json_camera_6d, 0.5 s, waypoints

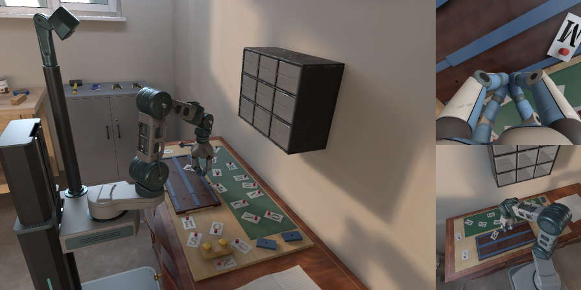R -76 126 1347, -5 90 43, 76 -25 61, 3, tips 0 -11 159, 12 0 158, 0 11 159, -12 0 158. Base. Camera 775, 4 -90 -43
{"arm": {"position": [-0.076, 0.126, 1.347], "rotation": [-0.654, -0.353, 0.669, 0.755, -0.250, 0.606], "gripper": 0.003, "thumb": [0.000, -0.011, 0.159], "index": [0.012, 0.000, 0.158], "middle": [0.000, 0.011, 0.159], "ring": [-0.012, 0.000, 0.158]}, "base": [0.000, 0.000, 0.000]}

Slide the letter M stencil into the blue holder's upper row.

{"arm": {"position": [-0.088, 0.111, 1.370], "rotation": [-0.600, -0.369, 0.710, 0.800, -0.257, 0.542], "gripper": 0.026, "thumb": [0.000, -0.023, 0.157], "index": [0.023, 0.000, 0.157], "middle": [0.000, 0.022, 0.158], "ring": [-0.023, 0.000, 0.157]}, "base": [0.000, 0.000, 0.000]}
